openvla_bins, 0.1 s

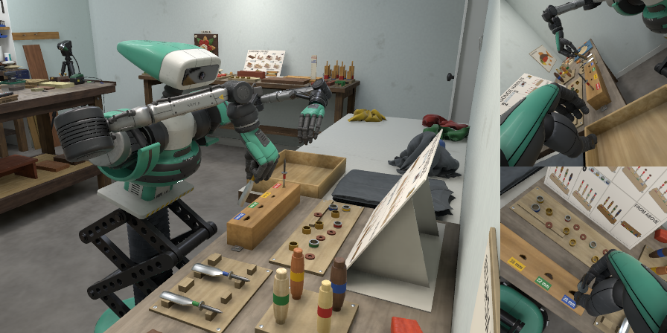R 10 26 1048, -29 77 57, 87 46 -16, 0, tips 15 37 124, 16 56 125, 6 44 71, -10 40 63, -21 40 57. L 184 -89 1446, -13 99 0, 35 5 93, 34, tips 15 -22 125, 21 -71 125, 4 -71 126, -12 -72 122, -27 -74 109. Base. Camera 524, 0 -95 -32

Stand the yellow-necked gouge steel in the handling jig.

132 124 136 138 107 115 0 128 128 128 128 128 128 128 128 128 128 128 128 128 128 128 128 128 128 128 128 128 91 128 128 128 128 128 128 128 128 128 128 128 128 128 128 128 128 128 128
